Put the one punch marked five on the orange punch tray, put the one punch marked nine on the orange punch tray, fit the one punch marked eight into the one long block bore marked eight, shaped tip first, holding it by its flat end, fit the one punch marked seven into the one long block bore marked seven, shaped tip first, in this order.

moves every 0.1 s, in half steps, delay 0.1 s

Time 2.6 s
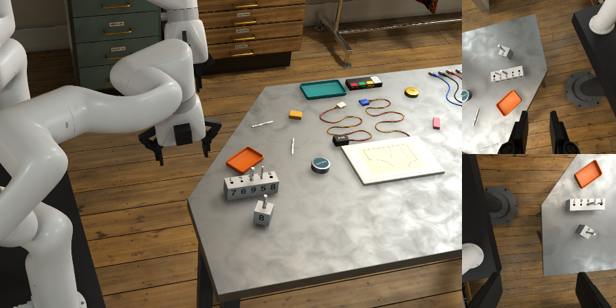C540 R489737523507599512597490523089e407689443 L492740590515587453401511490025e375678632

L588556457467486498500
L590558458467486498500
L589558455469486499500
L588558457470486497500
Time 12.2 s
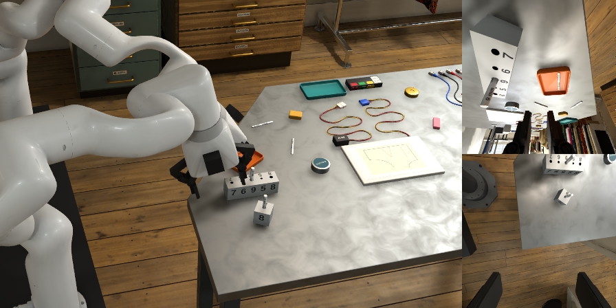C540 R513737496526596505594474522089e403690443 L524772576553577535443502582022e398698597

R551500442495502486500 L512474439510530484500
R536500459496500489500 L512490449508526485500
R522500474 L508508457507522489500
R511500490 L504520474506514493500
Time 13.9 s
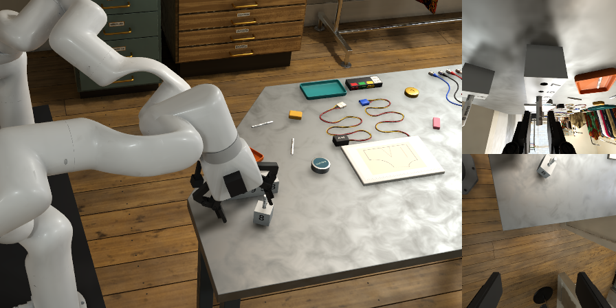C540 R523737485534594501592466521089e403690444 L527779562569567526465500594022e398703591

hold
L500506500
hold
L500500500500500500478
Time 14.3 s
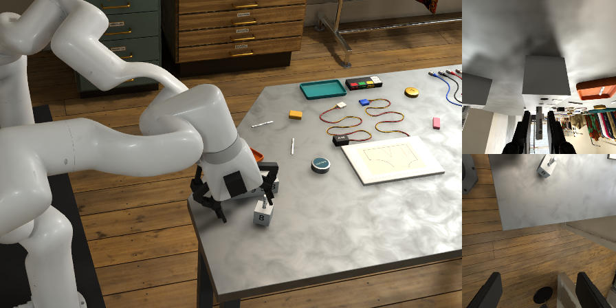C540 R523737485534594501592466521089e403690444 L527782562569567526465500594022e399704590

hold
hold
hold
hold
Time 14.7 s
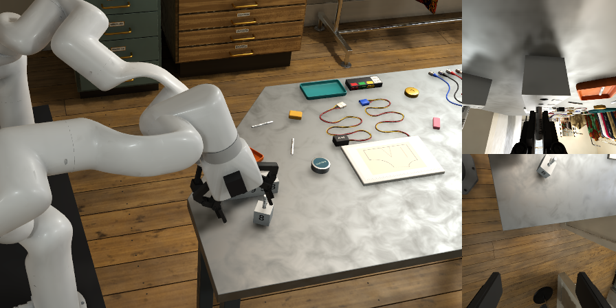C540 R523737485534594501592466521089e403690444 L527782562569567526465500594008e399704590

hold
L500486500
L500472500
L500452500
L500444500
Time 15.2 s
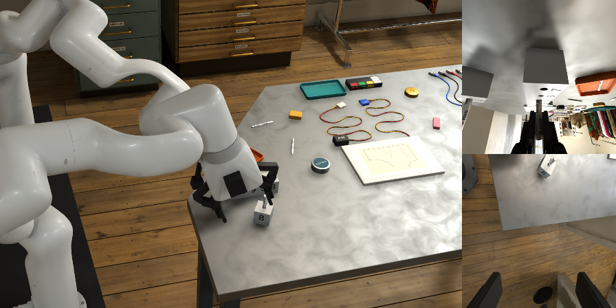C540 R523737485534594502592466521089e403690444 L526778562569567526465500594008e398702592

L500440500
L500446500498498500500
L499468504492488498500
L499482506483480494500
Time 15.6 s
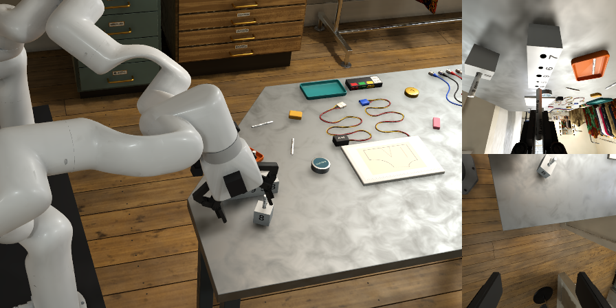C540 R523737485534594502592466521089e403690444 L526768562569567526464501593008e397699595

L498496508477472493500e494504490
L500500510473470492500e495506488
L500504510473468492500
L501504513474468490500
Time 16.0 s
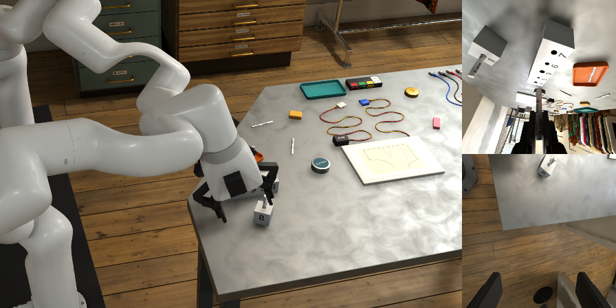C540 R523737485534594502592466521089e403690444 L526767564568568528448518583008e396699594

L500504508474468490500
L500504510476470490500
L500506510476470490500
L498506510474468490500
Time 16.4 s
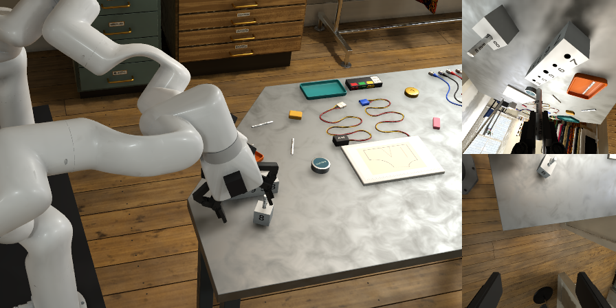C540 R523737485534594501592466521089e403690444 L526768566566569530433535566008e395700592

L500508510474468490500
L500504510474468490500
L500506510476468490500
L498504510476468488500
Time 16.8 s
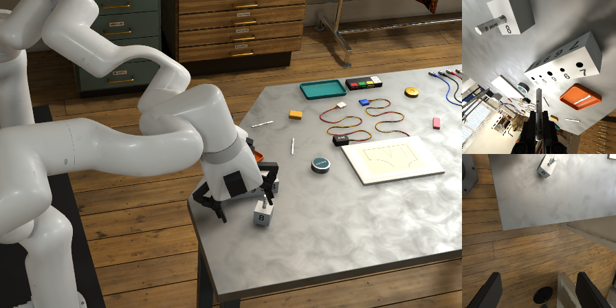C540 R523737485534594501592466521089e403690444 L526769569564570533424552538008e395701591

L498506510476468488500
L500508510476468488500
L502508511476468488500
L500506510476468488500
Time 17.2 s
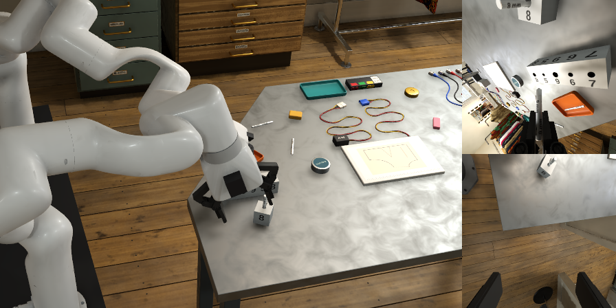C540 R523737485534594501592466521089e403690444 L526771570562570535422561515008e395702589

L498506510476468488500
L500508510476468488500e495510486
L500508510477468486500
L498506508477468486500
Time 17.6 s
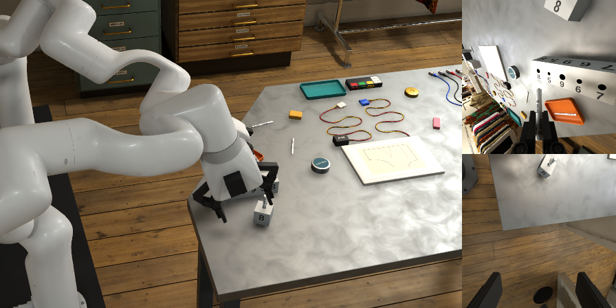C540 R523737485534594501592466521089e403690444 L526772572560571536428568487008e394703587

L500506510477466486500
L500508510478466487500
L500508510478468487500
L500506510478468487500
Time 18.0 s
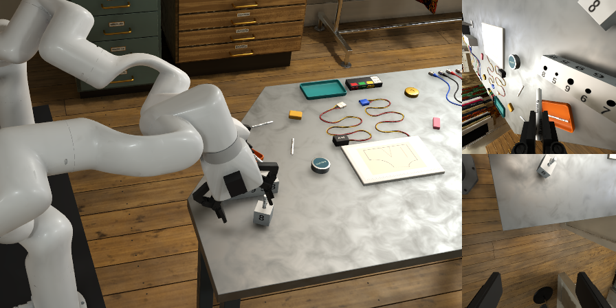C540 R523737485534594501592466521089e403690444 L526773574558571539442570458008e394706584

L499508512477466486500
L498508510478466487500
L498508508479468485500
L500510510479468485500
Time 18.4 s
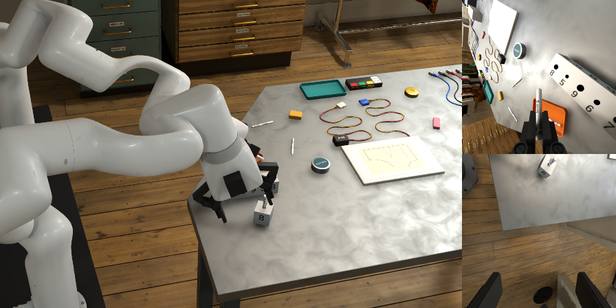C540 R523737485534594501592466521089e403690444 L525775576556572541459567438008e394707583

L499510512479466485500
L499506512479466485500
L498508508479468485500
L500508508479468485500
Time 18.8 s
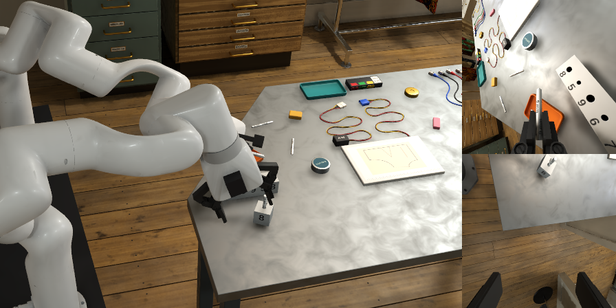C540 R523737485534594501592466521089e403690444 L525777578554573543482560422008e393709581

L499510512479466485500
L500510510481466485500e499520485
L500506510481468485500e497520485
L500510508481468485500e499518487
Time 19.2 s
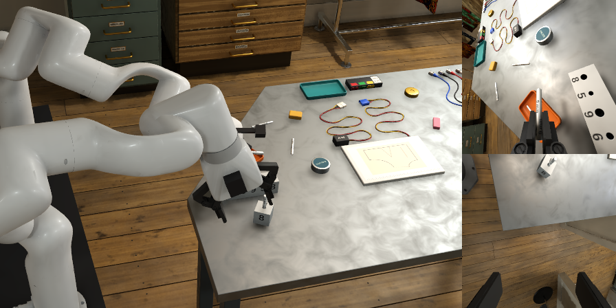C540 R523737485534594501592466521089e403690444 L525778580552573545507548413008e393712579

L499508512481466483500
L500510508481466483500
L500508508481466483500
L500510510481466483500
